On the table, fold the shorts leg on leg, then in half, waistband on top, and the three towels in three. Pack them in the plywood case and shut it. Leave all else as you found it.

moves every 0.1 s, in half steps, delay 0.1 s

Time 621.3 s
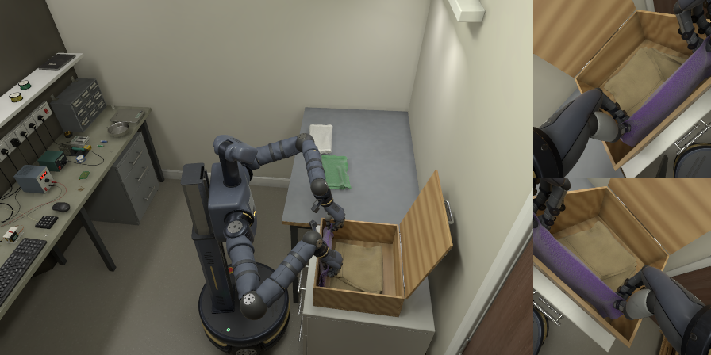C541 R538831492479598504598521502003t516537625i522554626m505555627r488547622l472549610e467794434 L548831544479598504410479539003t516464625i521447626m505446627r487453622l472451610e526778632

R504542498503500514500 L504544500503500514500
R512542498501500511500 L512544498503500510500
R520536496e516498505 L521536497
R528530494501500502500e517496507 L529528495499500503500
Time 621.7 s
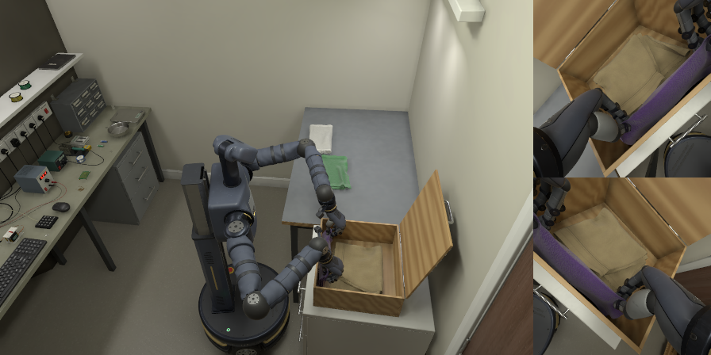C541 R539840492470595506595530502003t516537625i522554626m505555626r488547622l472549610e470795434 L549840543470595506413470538002t516464625i521448626m505446627r487453622l472451610e528784630

R535524493e523496508 L533524494
R539520492 L539522492
R541520491 L542520493t505459478
R538522491 L537522493
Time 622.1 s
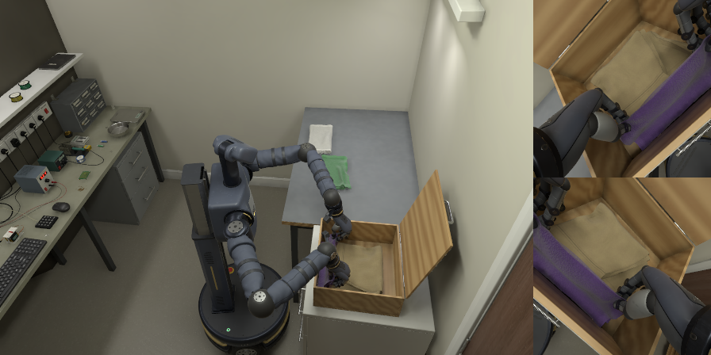C541 R545845490470595506595530502003t516537625i522554626m505555626r488547622l472549610e474794435 L556845542469595506413470539002t516464625i521448626m505446627r487453622l472451610e528787628

R535524493499500498500 L535524493501500497500
R533526494 L535526493
R535526493499500498500 L535526493500500496500
R535526493499500498500 L536526494e500534484
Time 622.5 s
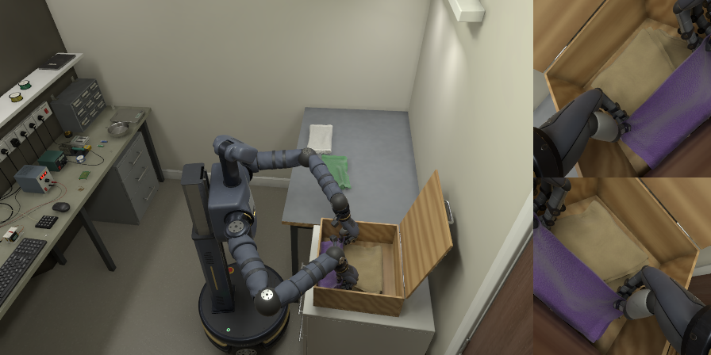C541 R554851489470595506596529502003t516537625i522554626m505555626r488547622l472549610e481795438 L565851540470595506413470539002t516464625i521448626m505446627r487453622l472451610e529793622

R535524493500500496500 L534526495498500496500
R533524494499500494500 L534524495497500495500
R527520495499500494500 L528520496499500494500
R519514497 L519514497
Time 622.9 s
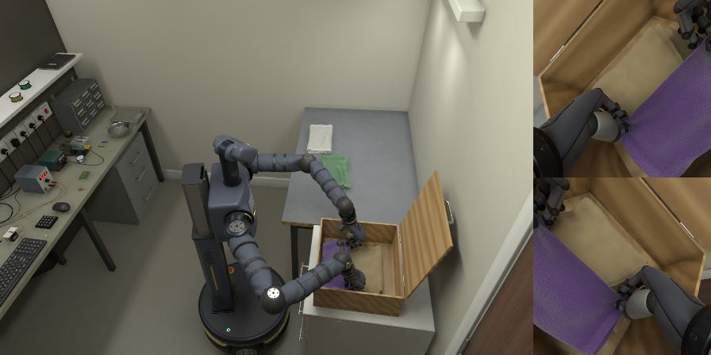C541 R562856487473596505596527502003t516537625i522554626m505555627r488547622l472549610e484797439 L572856539473596505412474539002t516464625i521448626m505446627r487453622l472451610e528798619

R510506497 L510506497
R504500498499500498500 L504502500
hold
hold
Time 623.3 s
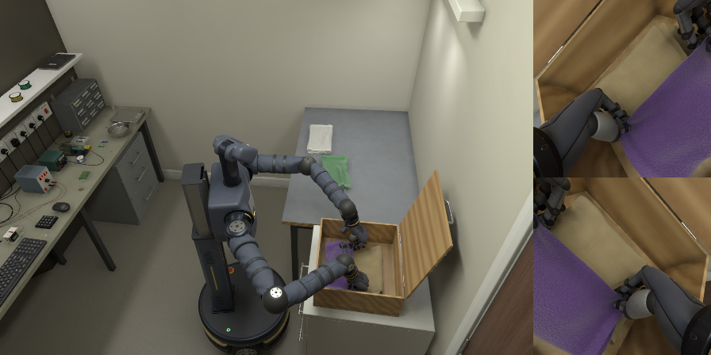C541 R564858487475597505597525502003t516537625i522554626m505555627r488547622l472549610e485797440 L574858538474597505412474539002t516464625i521447626m505446627r487453622l472451610e528799618

hold
R500500500
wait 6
R504508500499500498500 L503508501499500498500
R506514499 L506514499500500496500
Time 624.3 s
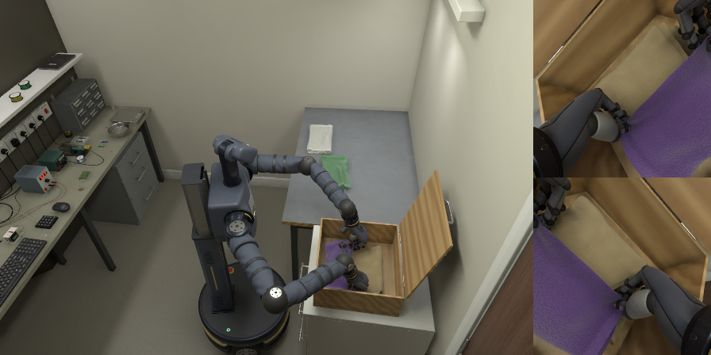C541 R564858487475597505597525502003t516537625i522554626m505555627r488547622l472549610e485797440 L574858538475597505411475539002t516464625i521447626m505446627r487453622l472451610e528799618

R504510498499500498500 L504512500
R502504499
hold
hold
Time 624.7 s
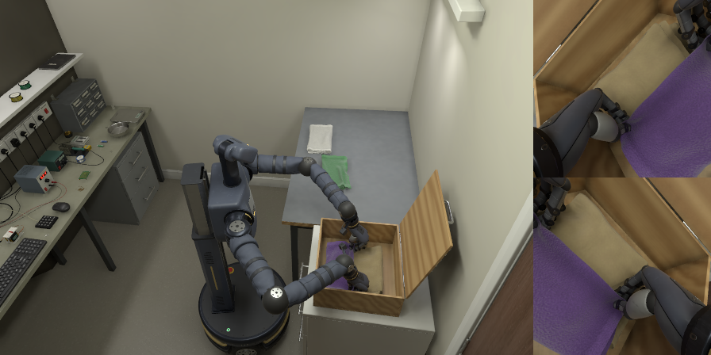C541 R565859487476597504597524502003t516537625i522554626m505555627r488547622l472549610e485797440 L575860538476597505411476539002t516464625i521447626m505446627r487453622l472451610e528800618

R502500499501500497500 L503500501499500498500t505460478
R504500498500500496500t503529486i498485493m499493495r499506501l498506501 L504500500498500496500t503471486i498516493m499506495r499494501l498494501
R504500498499500494500t500503497i499509500m499510499r499517501l497518502 L504500500499500494500t500496497i500492500m499489499r499483501l497483502e499514507
R504500500499500494500t499481500i499520500m499517499r499527501l499525501 L504500500499500494500t500519500i501475500m499480499r500474501l500472500e499516507
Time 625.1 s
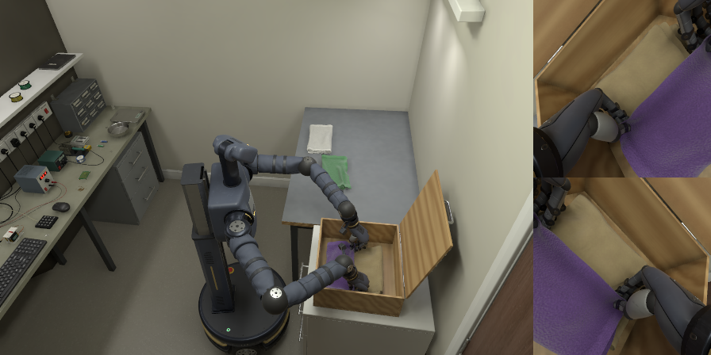C541 R565859486478598504598522502004t516537624i523555627m504557626r487551622l471553610e485798440 L575859538478597504411478539003t515464625i520446626m504444626r487449622l471447610e528800618

Rt499475501i499522499m500521499r500526500l502523499 L503502501499500494500t500525500i501478499m500483499r500477499e502508504
R503498501500500496500t499475500i498518498m500516499r501514499 L504500500t499525500i500481498m500485499r501486499e498504505
R503498501499500494500t499490500i499508499m500507500r501506498l502507498 L502498499500500496500t499517499i500493499m500493500r501492499l501493499e498500505
R502500499499500494500t500499500 L502498499499500494500t500510499
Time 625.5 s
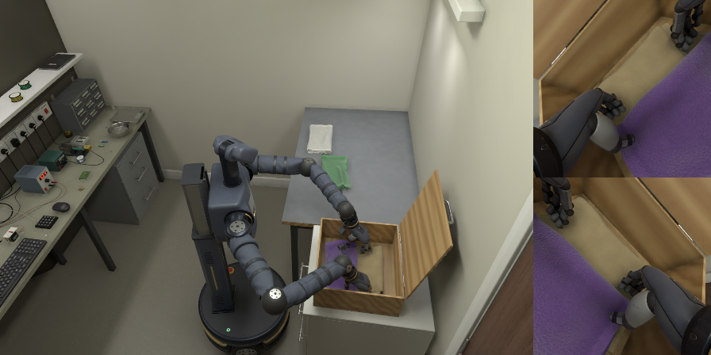C541 R566859486482598504598518502051t515513624i521579625m504579625r487578622l472579610e484798439 L577859538482598503410482539050t515487624i521421625m504423625r487423622l472422610e528802619

R502500499497500495500i500499500 L502500499499500494500t500505499i500501500
R504498500499500494500t500502500l500501500 L504500498499500494500t500501500
R504498500500500496500 Lt500498500
R503500501500500496500 L502500499498500496500t500493501
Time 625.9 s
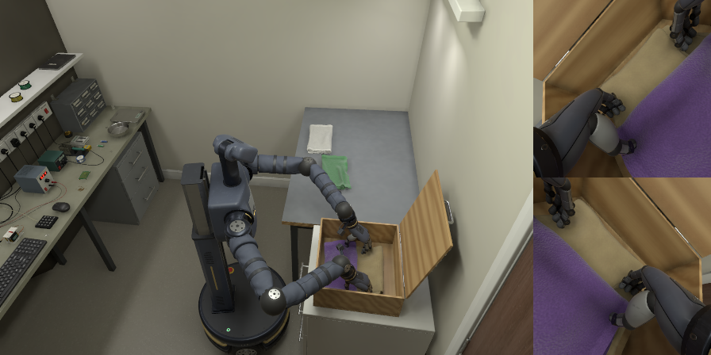C541 R567859486486599503599514502050t515514625i521579625m504579626r488579621l472582609e483798439 L577859538486599503409486539057t515493623i521421625m504421626r488420622l472418610e528802620

R503500501499500494500 L503498501497500495500t500492501
L503500501499500494500t500493501
R502500499499500498500 L503500501t500495500
R502500499
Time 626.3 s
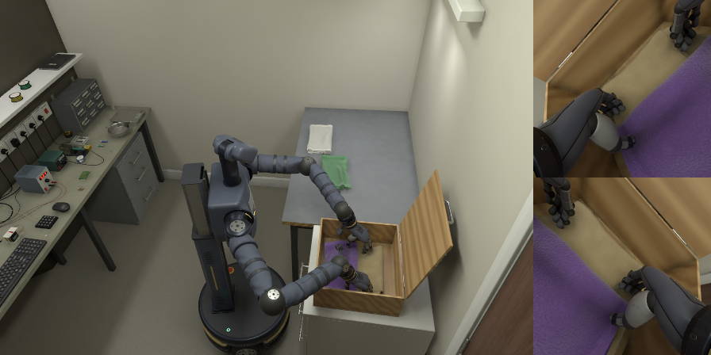C541 R568859486489599502599511502050t515514625i521579625m504579626r488579621l472582609e483798438 L578859538490599502409490539050t515486624i521421625m504421626r488420622l472418610e528802621

Lt499497500
hold
R501498502 L500498500
R503488501499500498500 L503488501499500498500t500499500
R506476499500500496500 L506476499498500496500t499500500
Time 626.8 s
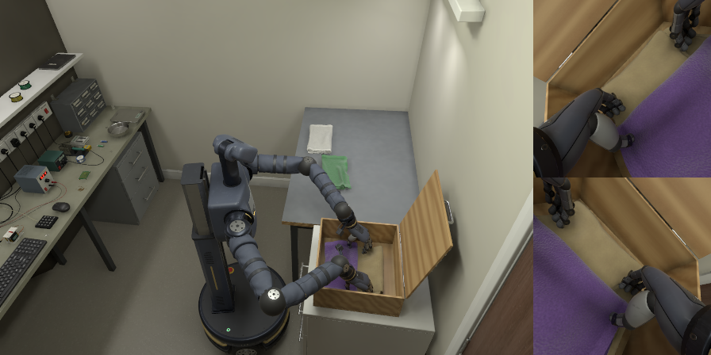C541 R568858486490599502599510502050t515514625i521579625m504579626r488579621l472582609e483798439 L578858538490600502408490539047t515483624i521421625m504421626r488420622l472418610e528802621

R506460499499500494500 L506462499499500494500t500501500
R504448498499500494500 L504450498499502494500t500502500
R500444500499500494500 L502444499500502496500
R498444501 L498444501500500496500
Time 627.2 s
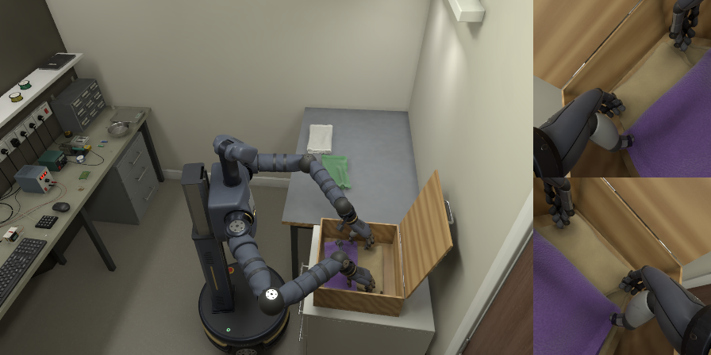C541 R569850486494600501600506502050t515514625i521579625m504579626r488579621l472582609e482796438 L579850537494600501408494540048t515485624i521421625m504421626r488420622l472418610e529799622

R498444501499500498500 L498442501498500496500e500466504
R498444501498498496500 L498444501498502496500e498462505
R498444501498498496500e495484498 L498444501e497466504
R497442499500500496500 L496444500501500497500
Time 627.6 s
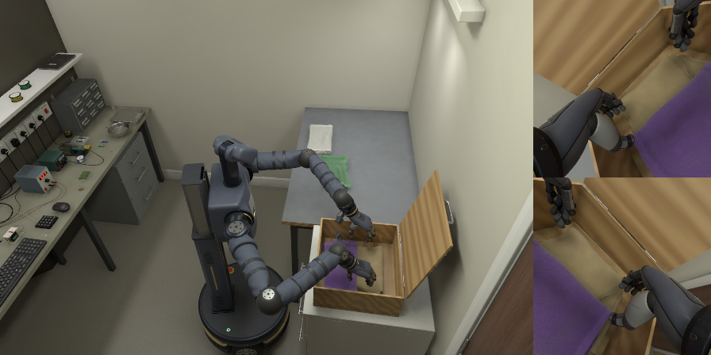C541 R569838486497600500600503502050t515514625i521579625m504579626r488579621l472582609e481795438 L579838537497600500409497541049t515485624i521421625m504421626r488420622l472418610e528792623

R496442502500500496500 L495442503500500496500
R492448502 L494446501
R495454503499498498500 L496454502498500496500
R496468502 L496468500
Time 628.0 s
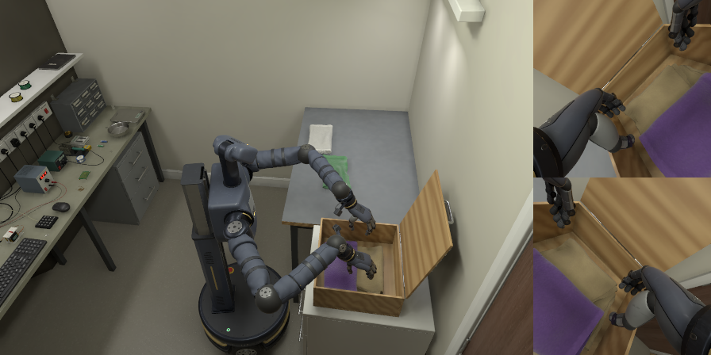C541 R568825486500600500600500503050t515514625i521579625m504579626r488579621l472582609e480791438 L578825538500600500409500541049t515485624i521421625m504421626r488420622l472418610e528784624

R498482501 L498484501
hold
L500500500
L500500500500502500500
hold
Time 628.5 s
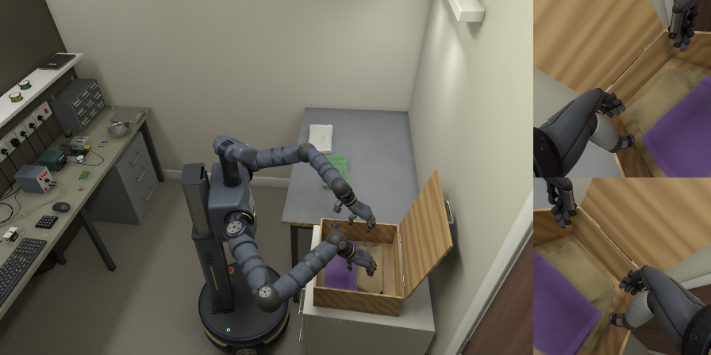C541 R568823486500600500600500503050t515514625i521579625m504579626r488579621l472582609e480791438 L578823538500600500409500541049t515485624i521421625m504421626r488420622l472418610e528783624

hold
B500500501
B500500509
B500500524
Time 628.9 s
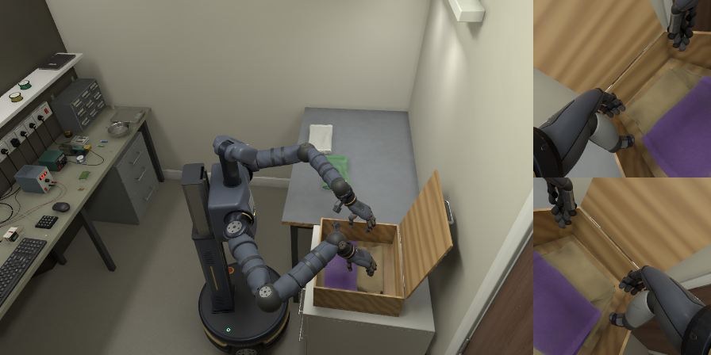C541 R568823487500600500600500504050t515514625i521579625m504579626r488579621l472582609e481791438 L578823539500600500409500541049t515485624i521421625m504421626r488420622l472418610e527784625

R502500504 L500500504 B500500541
B500500555
L501500506500498500500 B500500564
R500498504 B500500569
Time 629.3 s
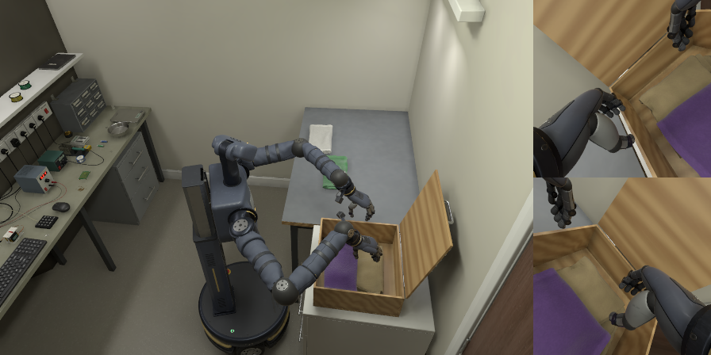C541 R580823509500600500598500519050t515514625i521579625m504579626r488579621l472582609e501791447 L581823562500600500403500526049t515485624i521421625m504421626r488420622l472418610e518784639

L498498501 B500500568
B500500562
B500500552
R499500498 B500500539
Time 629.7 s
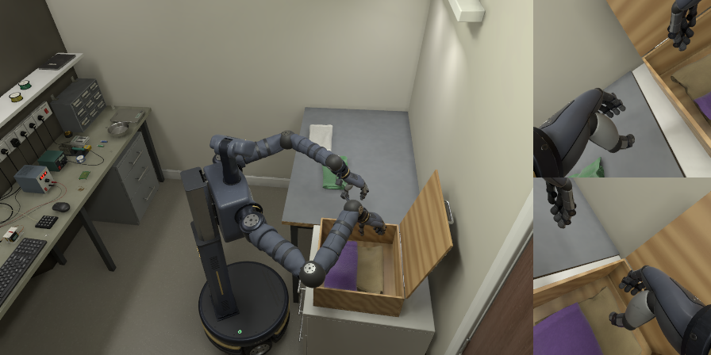C541 R588823536500600500594501535050t515514625i521579625m504579626r488579621l472582609e518791459 L580823588500600500400500509049t515485624i521421625m504421626r488420622l472418610e506783651

R500500496 L500500496 B500500523
R499500494502500499500
R499500494 L501500493500502500500
hold
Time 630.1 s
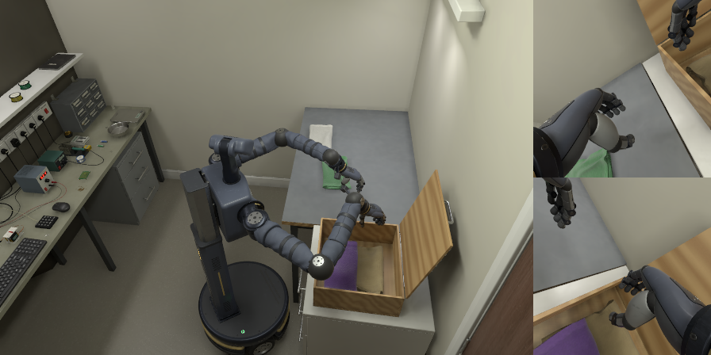C541 R589823544500600500591500541050t515514625i521579625m504579626r488579621l472582609e526791466 L579823596500600500400500503049t515485624i521421625m504421626r488420622l472418610e500784657

hold
R499500503
hold
hold
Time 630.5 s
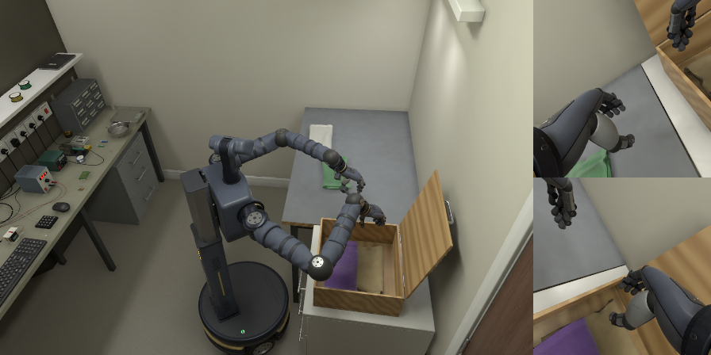C541 R589823544500600500591500541050t515514625i521579625m504579626r488579621l472582609e526791466 L579823596500600500400500504049t515485624i521421625m504421626r488420622l472418610e500784657

R496498518 L496498518
R491496539 L494496540500502500500
R487492564 L490492565
R485492581 L487492580499502498500
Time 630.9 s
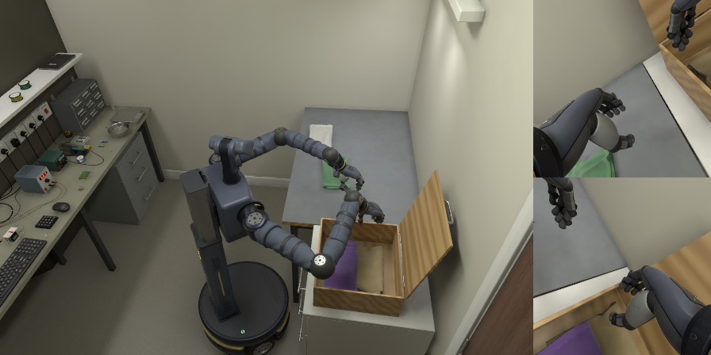C541 R588822549500600501591500541050t515514625i521579625m504579626r488579621l472582609e528790468 L578822601500600500400500505049t515485624i521421625m504421626r488420622l472418610e499784660

R483492586499500498500 L485492586500504500500
R481494586 L487494585500504500500e464500560
R481496583e538478561 L489496584500504500500
R481496583 L489496584
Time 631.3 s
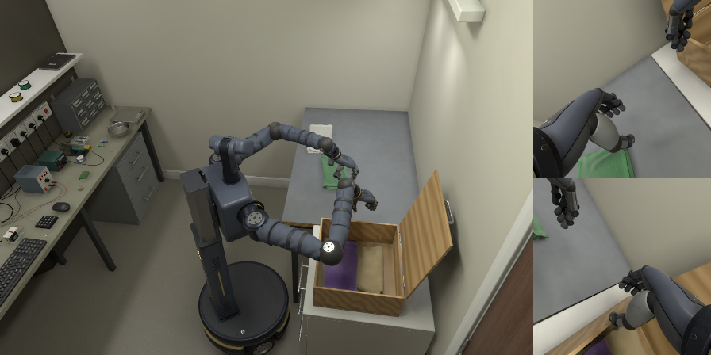C541 R584821568501600500591500541050t515514625i521579625m504579626r488579621l472582609e537788480 L575821620501600500400501507049t515485624i521421625m504421626r488420622l472418610e492785673

R481496583 L489498584502502499500
R481498583501500497500 L489498584502504499500
R481500583 L489500581500504500500
R480500581 L489500581500504500500
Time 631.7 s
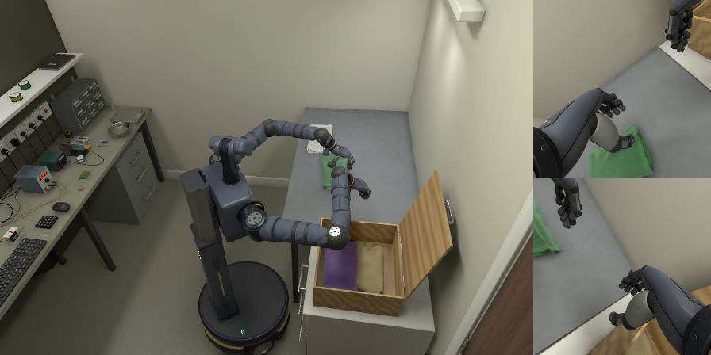C541 R580821586501600500591499541050t515514625i521579625m504579626r488579621l472582609e545784494 L573820638501600500400501510049t515485624i521421625m504421626r488420622l472418610e484787684

R480500581500502500500e520484575 L489500581499504498500e463504536
R480502581500504500500e517484577 L491502580499504498500
R480506581502506499500e513490579 L491506580500506500500
R479510579502506499500 L491510580500508500500
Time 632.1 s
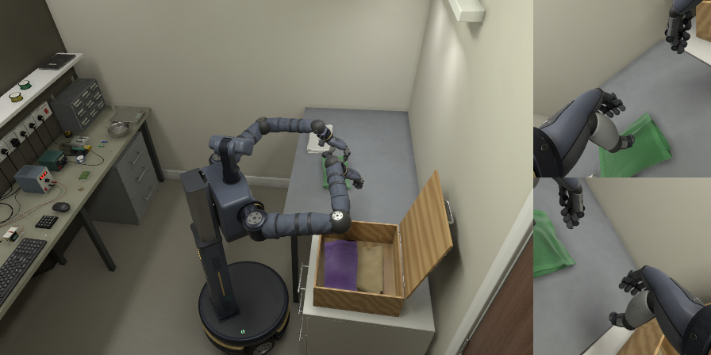C541 R576821604502600500592499539050t515514625i521579625m504579626r488579621l472582609e549781511 L571821655502600500401502513049t515485624i521421625m504421626r488420622l472418610e476789692

R480516577499506498500 L493516579500508500500
R481520579499506498500 L493520579502506499500
R479524579 L492524577502506499500
R479528578500504500500e494504581 L492528577500506500500
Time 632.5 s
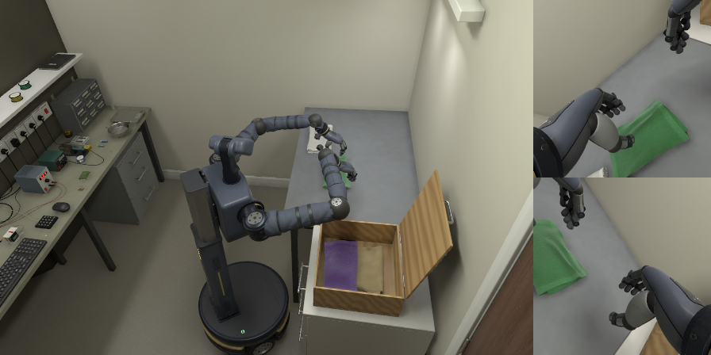C541 R572825621502600500594498535050t515514625i521579625m504579626r488579621l472582609e551781529 L569825672503600500402503518049t515485624i521421625m504421626r488420622l472418610e469793697

R480530577502506499500 L494532576500506500500
R479534578502506499500 L494534576499508498500
R478538576499506498500 L493538575499508498500
R479538575499506498500 L494538576500506500500
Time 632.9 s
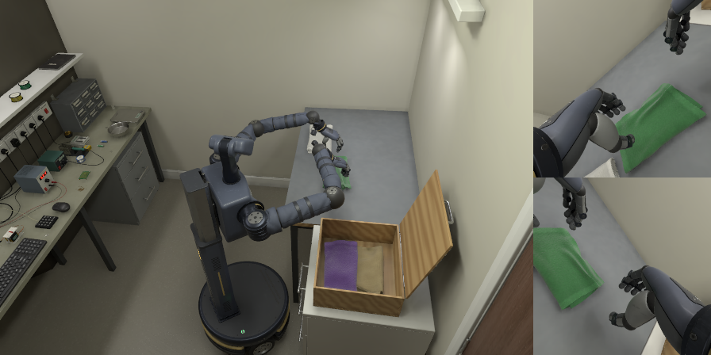C541 R567832638502600500595498531050t515514625i521579625m504579626r488579621l472582609e548784547 L567832689503600499403503524049t515485624i521421625m504421626r488420622l472418610e465797700

R478542576502506499500e471520582 L495540575502506499500
R478542573502506499500 L495542571502508499500
R484534559e472532561 L495534557e507510496
R488524541502502499500e480536543 L497526540500504500500e509504495
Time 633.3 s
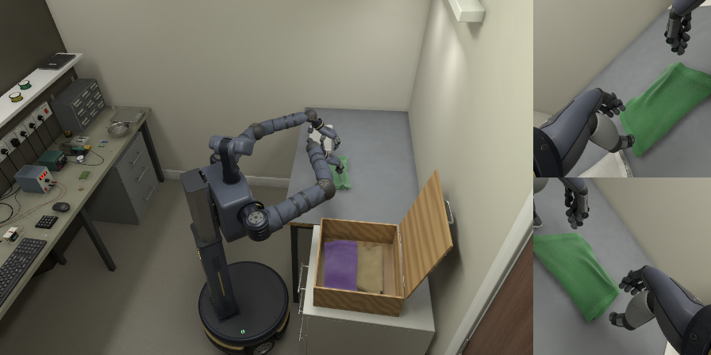C541 R562841654503600499596498527050t515514625i521579625m504579626r488579621l472582609e542788564 L566841705503600500404503529049t515485624i521421625m504421626r488420622l472418610e465802700

R493512520502502499500e489524522 L500512521
hold
hold
R501500497
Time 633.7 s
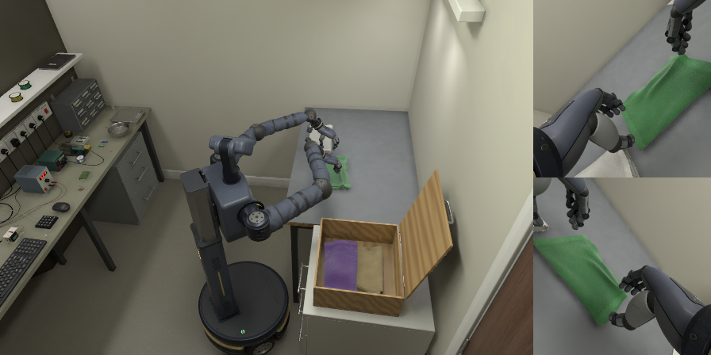C541 R561843658503600500597497526050t515514625i521579625m504579626r488579621l472582609e539793570 L566843709504600499405504530049t515485624i521421625m504421626r488420622l472418610e466803699

hold
hold
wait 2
R502500499
hold
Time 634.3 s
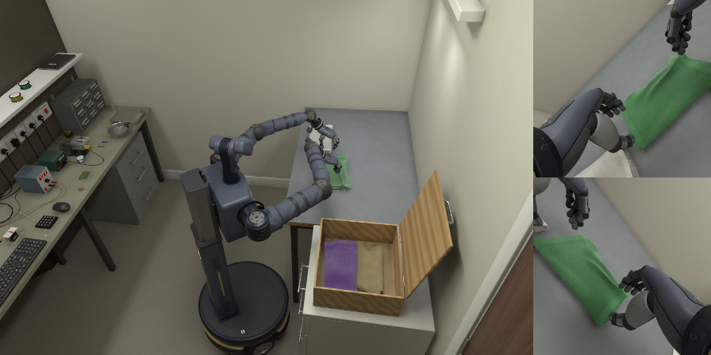C541 R561843658503600500597497526050t515514625i521579625m504579626r488579621l472582609e540793570 L566843709504600500405504530049t515485624i521421625m504421626r488420622l472418610e466803699

hold
hold
R494510501501504497500t500496500i500504500m500504500r500504500l500504500 L496510500499500498500t500504500i500496500m500496500r500496500l500496500
R489522504502506495500 L490522503499500494500
R485536506502510492500e494528515 L487536505498500492500
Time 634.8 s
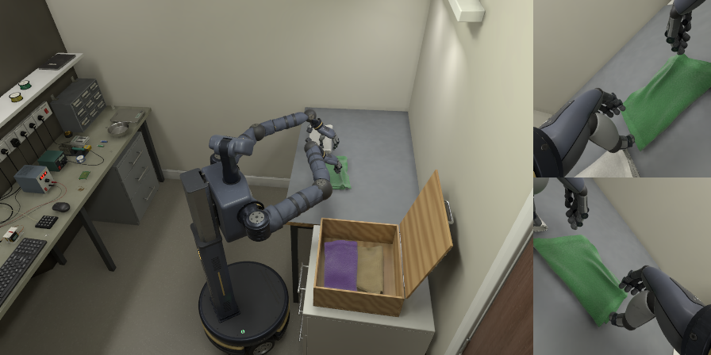C541 R561845658505600500597496524054t515512625i521581625m504581626r488582621l472584609e539795571 L565844709505600499405505530053t515487624i521419625m504419626r488418622l472416610e464805700

R483546507503512489500 L485544506495500491500
R487552505503512489500e488546516 L489550501495500491500
R494552501502510492500e489552513 L494552501496500493500
R497552499501506497500e490550507 L497552499497500495500
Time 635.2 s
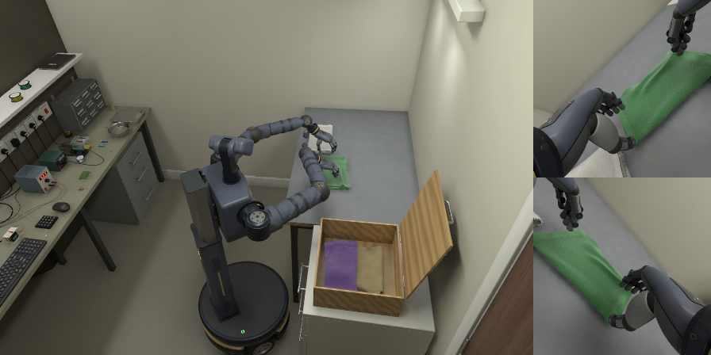C541 R558853659511599502598489516057t515511625i521582625m504583625r488583621l472586609e537801573 L563853710510599497405511529057t514489624i521417625m504417625r488416622l472414610e460810702

R502550499e492542502 L500550500
R502540499 L502540499
R502528499 L504530498
R502516499 L502516499
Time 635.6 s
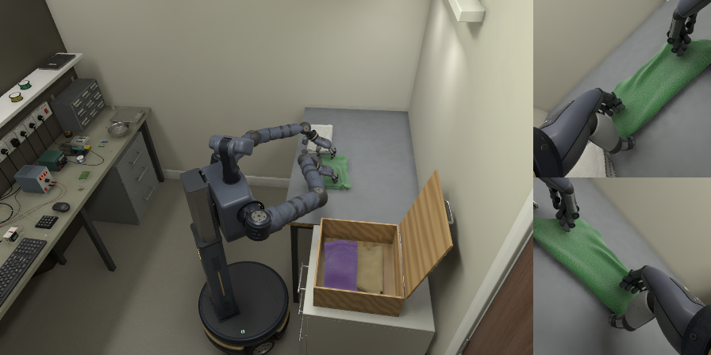C541 R558864659512599502598488514057t515511625i521582625m504583625r488583621l472586609e535811574 L563864710513599496405513529057t514489624i521417625m504417625r488416622l472414610e459816701

hold
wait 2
R500502500500500500500i500501501
Rt500505500i500496501m500496500r500496500l500496500 Lt501495500i500504500m500504500r500504500l500503500
R502502499500502496500i500495500m500495500r500495500l500495500 L502502499501500497500t501494500i500505500m500505500r500505500l500504500
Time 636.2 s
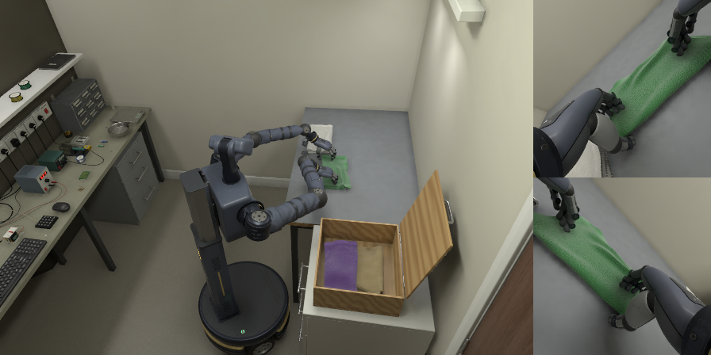C541 R558865659513599502598487514057t515511625i521582626m504583625r488583621l472586609e535811574 L563865709513599496405514529056t514489624i521417625m504417625r488416622l472415610e459816701

R504502498501504493500t500505500m500495500r500495500l500495500e496512502 L504502500499500494500i500505500m500505500r500505500
R505504497501504493500t500505500i500494500m500495500r500495500l500495500 L503502501499500494500t500496500i500505500m500505500r500505500l500503500
R505504497500502496500i500495500m500495500r500495500l500495500e497516499 L504502500498500496500t500496500i500505500m500505500r500505500l500503500
R506506499500500496500i500495500m500495500r500495500l500495500 L506502499498500496500i500505500m500506500r500505500l500504500
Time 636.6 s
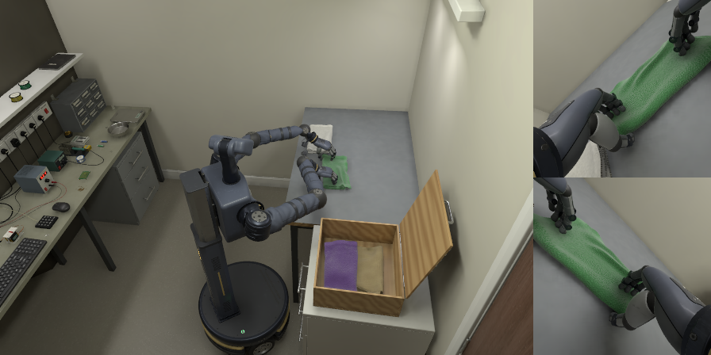C541 R559865659517598502598483512047t515514625i521576626m504577626r488576621l472577609e535813574 L564865709517598495406518529043t515482624i521424625m504423626r488424622l472420610e459817701

R506506499500500496500t500505500i500494500m500495500r500495500l500495500 L506502499498500496500t500496500i500505500m500506500r500506500l500503500
R508506498501500493500i500494500m500494500r500496500l500495500 L504502500497500495500t500496500i500505500m500506500r500506500l500504500
R509506500501500493500i500494500m500494500r500496500l500495500 L504502500499500494500t500496500i500505500m500506500r500506500
R511508499501500493500t500507500i500493500m500494500r500496500l500495500 L504502500499500494500t500496500i500505500m500506499r500506500l500504500
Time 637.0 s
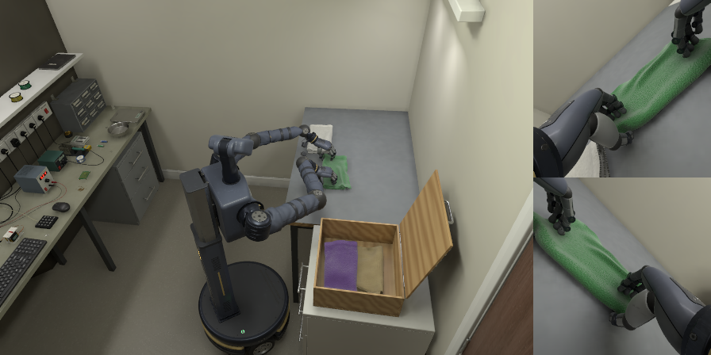C541 R560864659520598503597480512042t515513625i521570626m504571626r488571621l472572609e535814574 L565865709520598494407521529035t515479625i521429625m504429626r488430622l473424610e458818700

R509508500500502491500t500507500i500493500m500494500r500496500l500495500 L507504501496500493500t500495500i500505500m500507499r500506500l500504500
R509510500499502489500i500493500m500494500r500496500l500495500 L507504501496500493500t499495500i500505500m500506500r500506500l500504500
R511510499500500488500t501509499i500493499m500494499r500496500l501495500e497514499 L507504501498500492500t499495500i500506500m500505500r500506500l500504500
R512510498t501509499i500493499m500494499r500496500l501494500e498520496 L507504501t499494500i500506500m500506500r500506500l500505500
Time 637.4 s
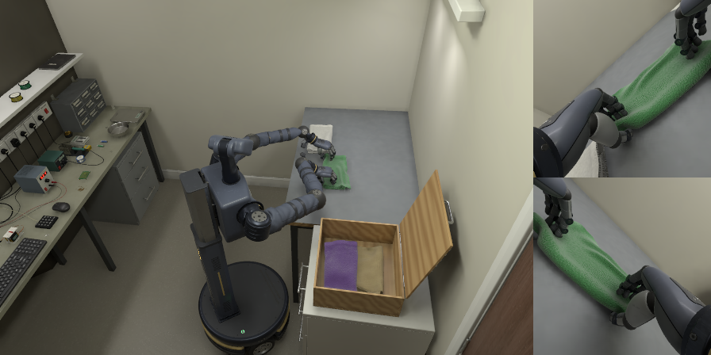C541 R561864659526596504596473512031t514516625i521561626m504563626r488565621l472564609e534815574 L566865709526596492408528529023t515474625i521435626m504436626r488439622l473430610e457821700

R512510498t501509500i500493500m500494500r500496500l500495500e497518499 L506502499t500494500i500506500m500506500r500506499l500505500
R511508499t500507500i500495500r500496500l500495500 L506502499t499493499i500507499m500506499r500506499l500506500
R509506500t500507500i500494500m500495500r500496500l500495500 L506500499t499493499i500507499m500507499r500506500l500506500
R511504499t500509499i500493499m500494499r500496500l500495500 L506500499t499492499i500507499m500507499r500505500l500506500
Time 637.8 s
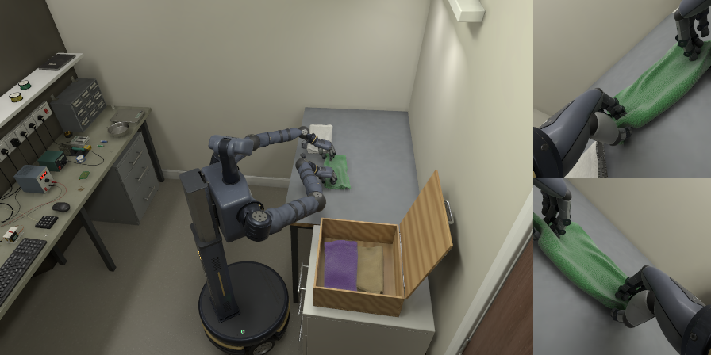C541 R562864659527596504595472512019t515522625i521554626m504557626r488560621l472558609e534817574 L567864708527596492408528529014t515470625i521441626m503441626r487445622l473437610e458821700

R509504500t500509500i500493499m500494500r500496500l500495500 L506502499t500497499i500507499m501507499r500506500l500506500
Rt500506499i500494498m500494499r500496500l500495500 L504502500i500507499m501507499r500506499l500506500
Rt500503499m500493499r500496500l500494500 Li500507499m500508499r500505499l500506500
Rm500495499r500495500 Li500507499m500508499l500506500
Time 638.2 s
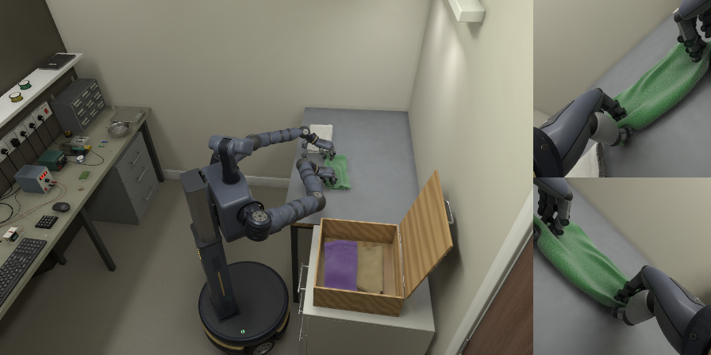C541 R563864659528596504595472511012t516523625i521547624m504553627r488555621l472551610e534816574 L568864708527596492408528529013t516473625i521445626m504446627r487451622l472444610e459820700

Rt500521495i499494497m501495497r500492500 Lt499493499i500504499m500503498l500507499
Rt502536489i498487494m501492495 Lt501477494i499510496m501507496
Rt504545481i498482490m501488493 Lt503463486i498518492m501511494
Ri497481490 Lt505455479i497523489m501514493
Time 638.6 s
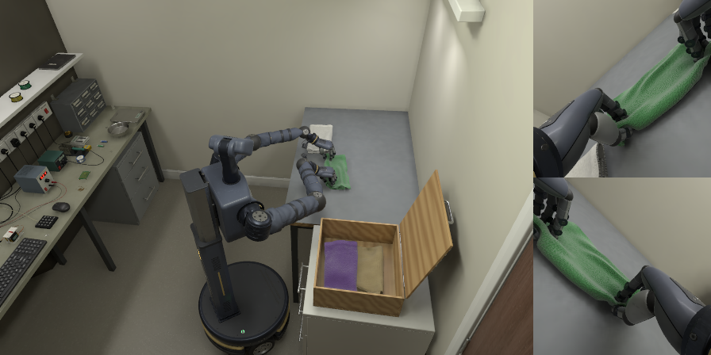C541 R563864659528596504595472511006t517528625i521546624m504552626r487549622l472549609e534816574 L568864708527596492409528529009t516471625i521447626m504447627r487451622l472451609e459820700

Rt503541480i497479489m501487493 Li498523489
Rm501486493 Li498523489m503515493
Rt503541480 Lt505457479i497524489
R504504498 Li498525488m503516492
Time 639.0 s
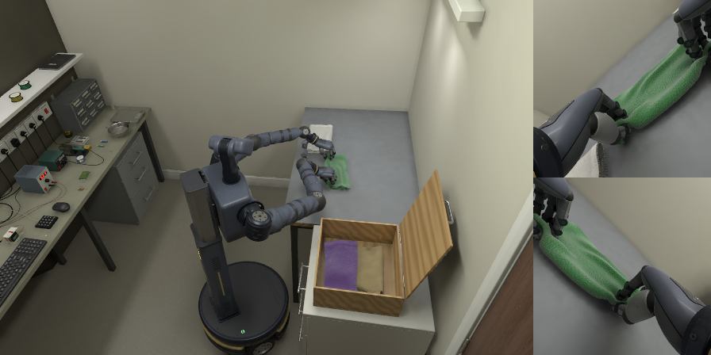C541 R563864659528596504595472512004t518530624i521548625m507551626r487548622l472548609e534816574 L568864708527596492409529529006t516468625i521447626m504447627r487452622l472451609e459821700

R504498498 L498496501i497525488
R504486498 L500486500t503457478
R506472499497500504500 L503470501502500504500
R510458497496496505500 L508456498505500504500i497525488
